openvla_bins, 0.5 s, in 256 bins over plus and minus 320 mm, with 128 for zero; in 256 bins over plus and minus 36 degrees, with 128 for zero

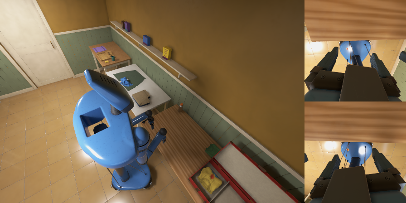R 96 428 1439, -6 56 83, 68 63 -38, 94. L -14 295 1549, 9 73 67, 39 59 -70, 94. Base. Camera 2364, 3 -68 -73

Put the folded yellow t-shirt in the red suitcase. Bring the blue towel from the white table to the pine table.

128 128 128 128 128 128 255 128 128 128 128 128 128 255 128 167 128
